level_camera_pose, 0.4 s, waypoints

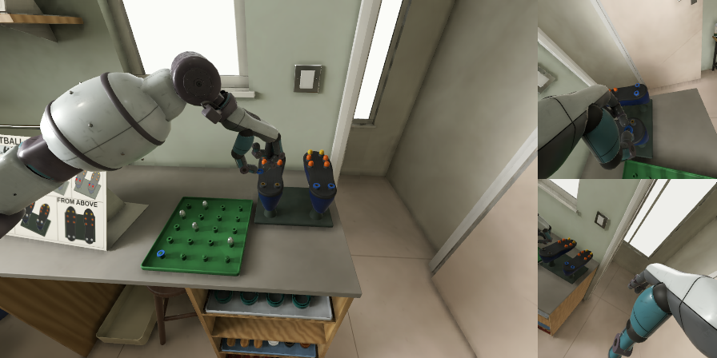R 449 45 202, 0 100 0, 5 0 100, 119, tips 21 -14 152, 30 130 154, 6 130 155. L -22 298 447, 0 100 -1, -90 -1 -43, 3, tips 24 -39 134, 27 -71 136, 8 -55 81. Base. Head 3 36. Camera 515, 0 59 81, 100 0 0
R612511301500600500505500600119t500500500i500500500m500500500 L494575362500600499410499457003t500500500i500500500m500500500 B500500500 E500500

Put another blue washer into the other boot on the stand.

R612511300500600500505500600119 L506583368500600500410500457000t500497498i500503498
